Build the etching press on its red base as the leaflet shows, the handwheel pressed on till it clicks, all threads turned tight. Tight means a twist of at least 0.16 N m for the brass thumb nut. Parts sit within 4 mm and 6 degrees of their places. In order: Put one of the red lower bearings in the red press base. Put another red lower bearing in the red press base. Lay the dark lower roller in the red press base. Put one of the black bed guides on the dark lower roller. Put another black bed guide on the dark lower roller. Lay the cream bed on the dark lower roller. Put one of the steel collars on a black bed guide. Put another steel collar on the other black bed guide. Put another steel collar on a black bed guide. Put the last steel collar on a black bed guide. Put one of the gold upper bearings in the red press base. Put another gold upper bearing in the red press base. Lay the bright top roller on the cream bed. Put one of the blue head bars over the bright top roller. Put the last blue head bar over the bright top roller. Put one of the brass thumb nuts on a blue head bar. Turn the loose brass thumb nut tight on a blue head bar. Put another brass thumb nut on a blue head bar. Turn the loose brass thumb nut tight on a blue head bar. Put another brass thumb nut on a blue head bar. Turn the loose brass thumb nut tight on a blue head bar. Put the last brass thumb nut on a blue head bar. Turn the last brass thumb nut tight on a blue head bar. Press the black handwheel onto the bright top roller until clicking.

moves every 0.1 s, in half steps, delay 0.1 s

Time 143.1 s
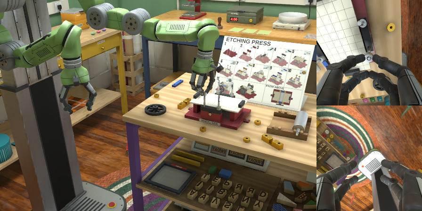C526 R425631522500600500405500469048t518468646i518532647m482532646r482468647e363593557 L538646581493599507427500431012t519513646i518485646m482494644r482506643e476580611

L506516500
L506516500
L506516498
L506514498
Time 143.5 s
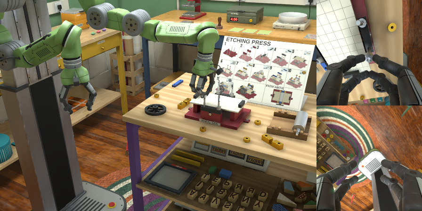C526 R425631522500600500405500469048t518468646i518532647m482532646r482468647e363593557 L538649581493599507427500431012t519513646i518485646m482494644r482506643e476581611

L506514500
L506516500
L506516500
L504516500
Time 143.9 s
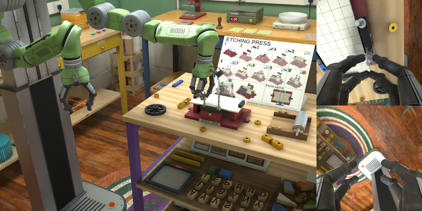C526 R425631522500600500405500469048t518468646i518532647m482532646r482468647e363593557 L538651581493599507427500431012t519513646i518485646m482494644r482506643e477582611

L504516500
L504518500
L506516500
L506516500
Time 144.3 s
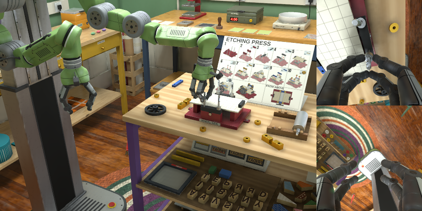C526 R425631522500600500405500469048t518468646i518532647m482532646r482468647e363593557 L538653581493600507427500431012t519513646i518485646m482494644r482506643e477583611

L506516500
L506516500
L506516500
L504516500i501518492
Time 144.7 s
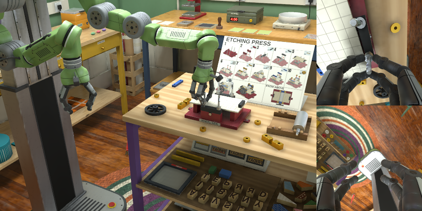C526 R425631522500600500405500469048t518468646i518532647m482532646r482468647e363593557 L538655581493600507427500431012t519513646i518485646m482494644r482506643e477583611

L506516500i501518492
L506516500i501518492
L506514500i501518492
Li501518492
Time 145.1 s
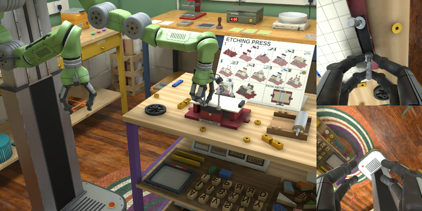C526 R425631522500600500405500469048t518468646i518532647m482532646r482468647e363593557 L538658581493600507427500431012t519513646i518485646m482494644r482506643e477584611

Li501518492
Li501518492
Li501518492
Li501518492
Li501518492
L504506496i501518492
Li501518492
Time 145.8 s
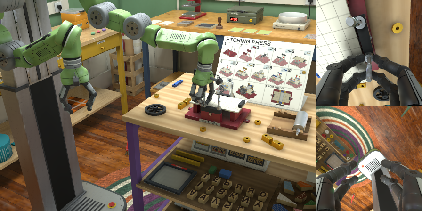C526 R425631522500600500405500469048t518468646i518532647m482532646r482468647e363593557 L538659581493600507427500431012t519513646i518485646m482494644r482506643e477584611

Li501518492
Li502518492
Li502518492
Lt500491497i501514495m500508497r500492497
L506504500t500497499i500505499m500503499r500497499
Lt500501500i500499500m500499500r500501500
Lt500501500
Lt500502500i500499500m500498500r500502500
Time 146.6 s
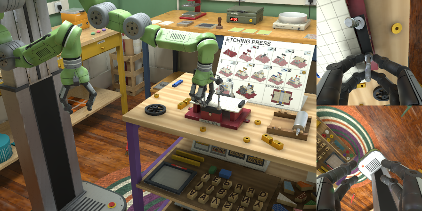C526 R425631522500600500405500469048t518468646i518532647m482532646r482468647e363593557 L538658581493600507427500431015t519514647i518483647m482493644r482507644e477584611

Lt500502500i500498500m500498500r500502500
Lt500505500i500495500m500492501r500508501
Lt500507500i500492500m500488502r500512502
Li500495500m500489502r500511502
Li500499500m500492501r500508501
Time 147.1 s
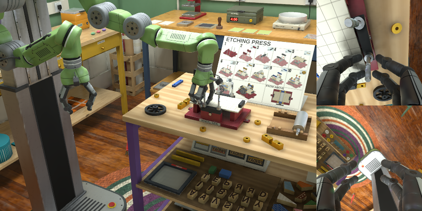C526 R425631522500600500405500469048t518468646i518532647m482532646r482468647e363593557 L538658581493600507427500431028t519521647i518477647m482484645r482516645e477584611

hold
L506502500t500506500i500496500m500492501r500508501
L506498500t500509500i500492500m500490501r500510501
L504480500500498500500i500493500m500492500r500508500
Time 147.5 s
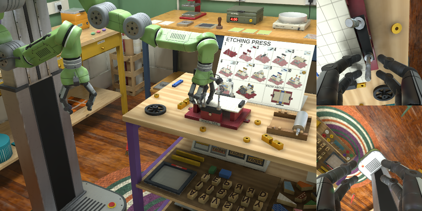C526 R425631522500600500405500469048t518468646i518532647m482532646r482468647e363593557 L538658581493600507427500431032t519524647i518476647m482477646r482523646e477584611

L500460502500494500500
L491444515500476500500
L478442532498454498500
L467462545498432498500
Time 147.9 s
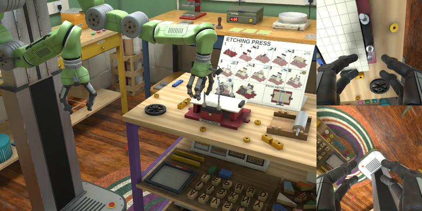C526 R425631521500600500405500469048t518468646i518532647m482532646r482468647e363593557 L536648583494600506437500423046t519531647i518469647m482469646r482531646e474583612

L456492553498416498500
L454514559500408498500
L458524561502404498500
L471530564502404498500
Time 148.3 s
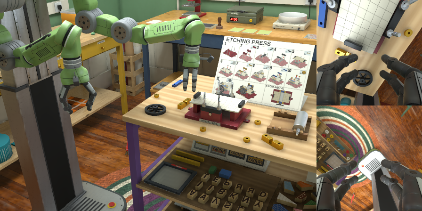C526 R424631522500600500405500469048t518468646i518532647m482532646r482468647e363593557 L527645594496600500494499400046t519531647i518469647m482469646r482531646e462591622

L481538568502406498500
L493544573504406498500
L502550576504408498500
L506564558504430498500
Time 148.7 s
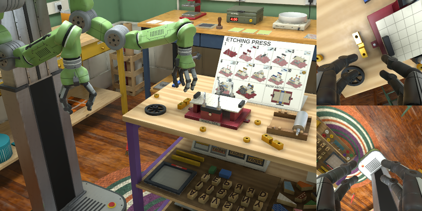C526 R425631522500600500405500469048t518468646i518532647m482532646r482468647e363593557 L523652610499600499561500421046t519531647i518469647m482469646r482531646e453600630

L507580536502456498500
L505574516502480500500
L502560504502494500500
L504536500
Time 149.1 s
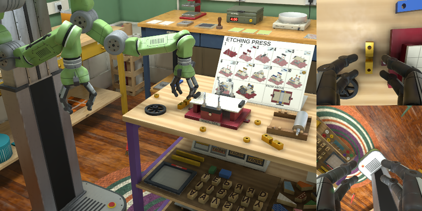C526 R425631522500600500405500469048t518468646i518532647m482532646r482468647e363593557 L523667617500600500581500441046t519531647i518469647m482469646r482531646e451607633

hold
hold
hold
L504506500
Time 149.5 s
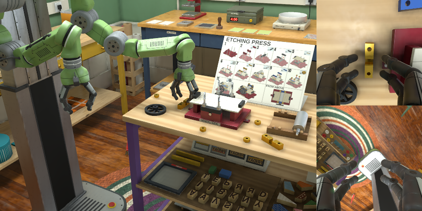C526 R425631522500600500405500469048t518468646i518532647m482532646r482468647e363593557 L523669617500600500581500441046t519531647i518469647m482469646r482531646e450608633

L504508500t500495500i500505500m500504500r500496500
L504516500
L502524500t500495500i500505500m500505500r500495500
L502528500498500500500t500495500i500505500m500504500r500496500
